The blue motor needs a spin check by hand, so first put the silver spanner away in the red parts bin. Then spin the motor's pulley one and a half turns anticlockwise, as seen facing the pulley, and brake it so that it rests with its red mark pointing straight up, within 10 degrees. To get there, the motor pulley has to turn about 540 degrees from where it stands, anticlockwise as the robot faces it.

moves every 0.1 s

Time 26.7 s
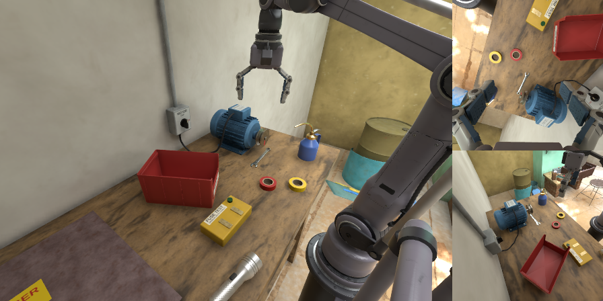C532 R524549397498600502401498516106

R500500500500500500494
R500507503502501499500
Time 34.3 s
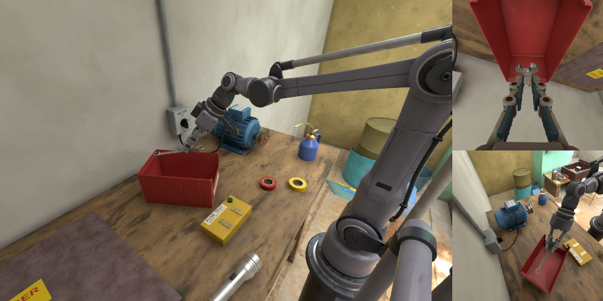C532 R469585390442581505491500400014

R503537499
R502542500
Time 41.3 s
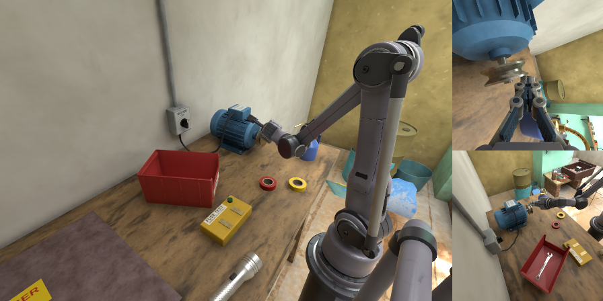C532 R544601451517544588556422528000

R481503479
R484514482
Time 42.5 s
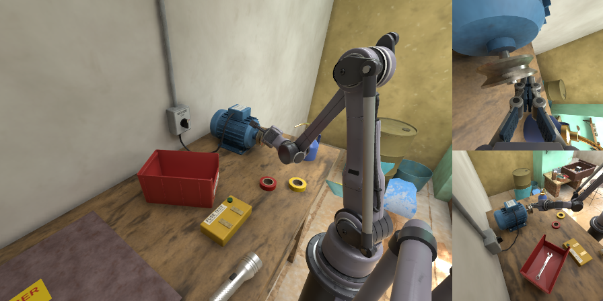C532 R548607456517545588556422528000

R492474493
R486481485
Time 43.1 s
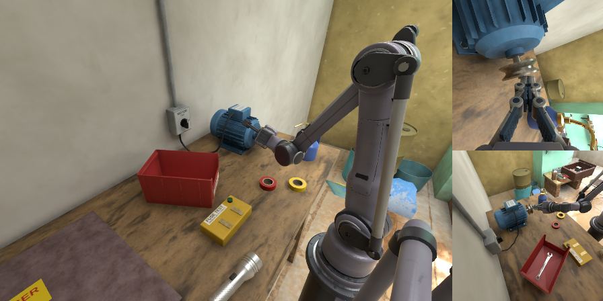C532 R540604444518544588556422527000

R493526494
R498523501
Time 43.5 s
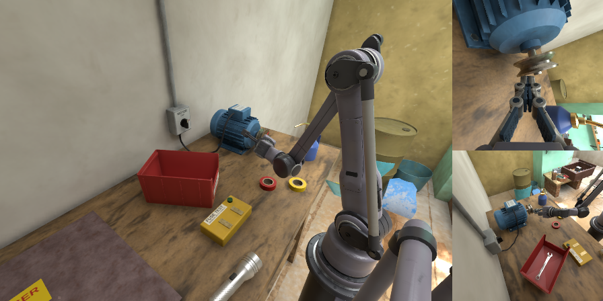C532 R540613445517543588556422527000

R501508505
R500504504
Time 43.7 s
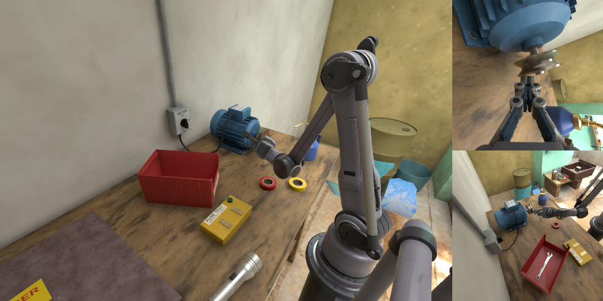C532 R540614445517544588556422527000

hold
hold
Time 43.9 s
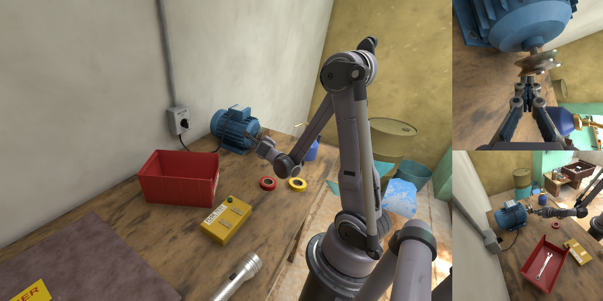C532 R540614445517544588556422528000

hold
R500503504
R502505507
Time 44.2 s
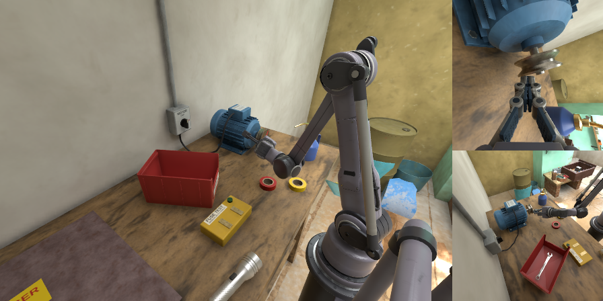C532 R541615446517544588556422528000

R505505510
R506504512
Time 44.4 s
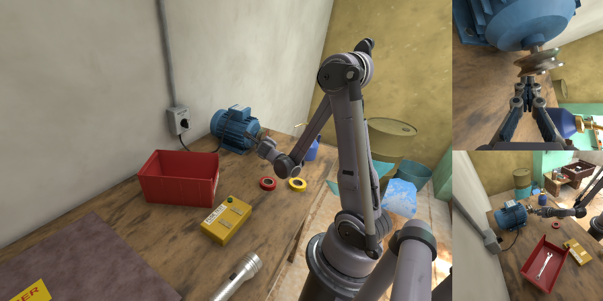C532 R542616447517544588556422528000

R506502511
R503500508
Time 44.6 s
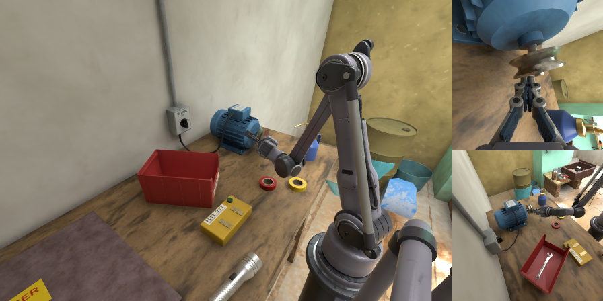C532 R543616449517544588556422528000

R501500505
hold
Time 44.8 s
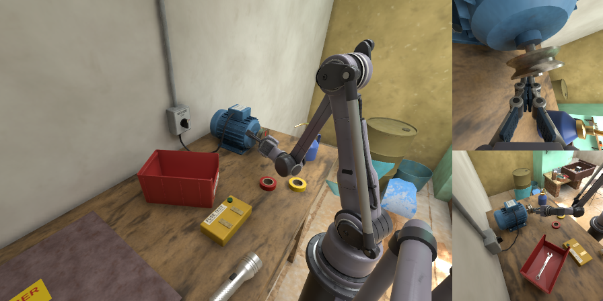C532 R544616450517544588556422528000

hold
hold
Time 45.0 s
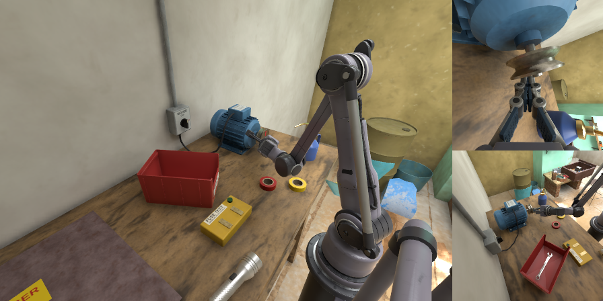C532 R544616451517544588556422528000

R506500495
R513497488500500500510
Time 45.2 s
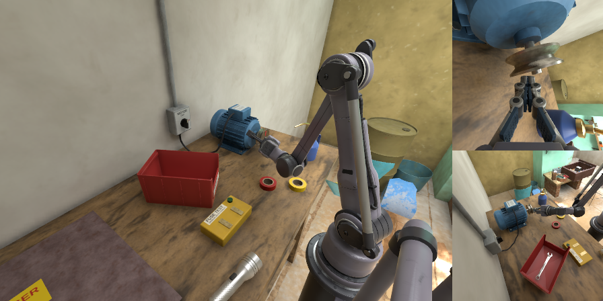C532 R546616449517544588556422528000

R512486483
R505475480500500500540
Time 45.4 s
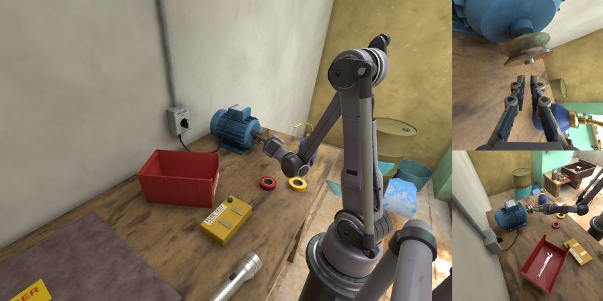C532 R548612445517544588556422528013

R499465478500500500540
R497459477501500500540
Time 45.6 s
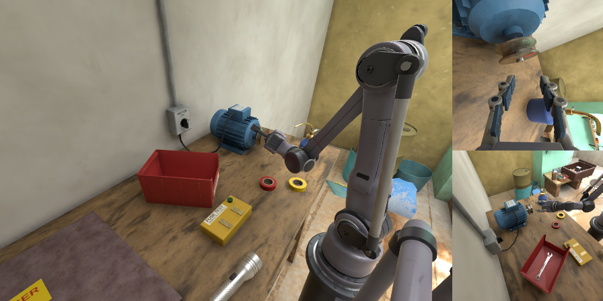C532 R548604440517544588556422528058

R496463479501500500535
R497471484
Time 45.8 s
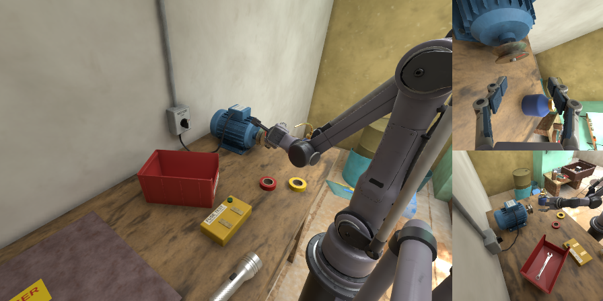C532 R547597436517544588556422528080

R498484492
hold
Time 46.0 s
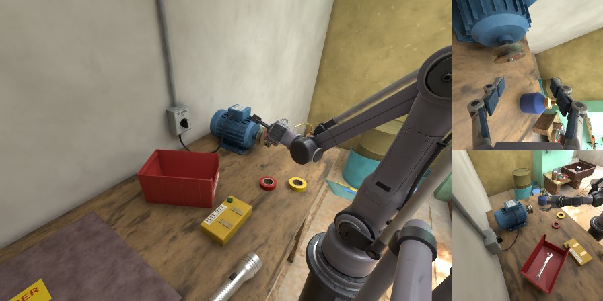C532 R547594435517544588556422528080

hold
hold
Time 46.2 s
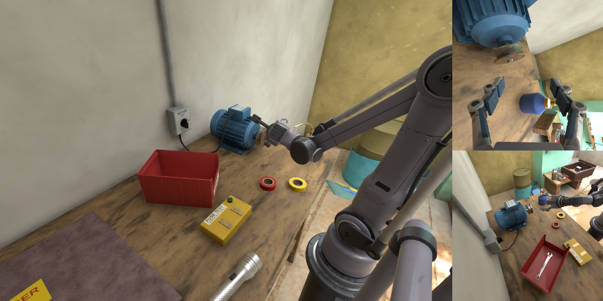C532 R547594435517544588556422528080

hold
hold
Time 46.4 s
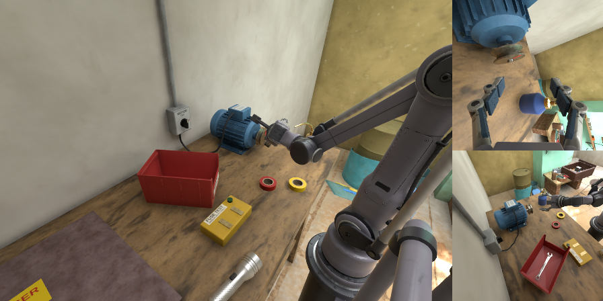C532 R547594435517544588556422528080

hold
hold
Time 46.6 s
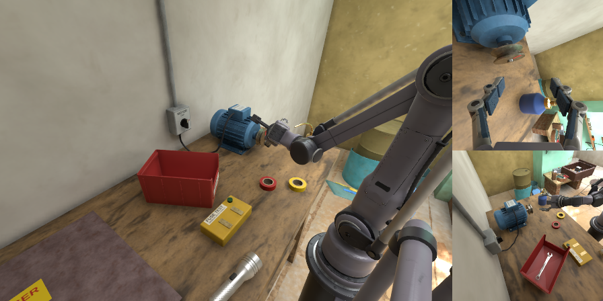C532 R547594435517544588556422528080

hold
hold
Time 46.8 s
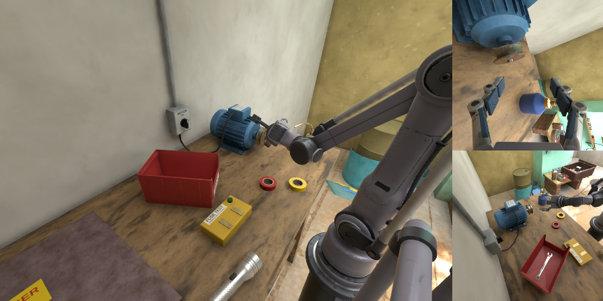C532 R547594435517544588556422528080

done
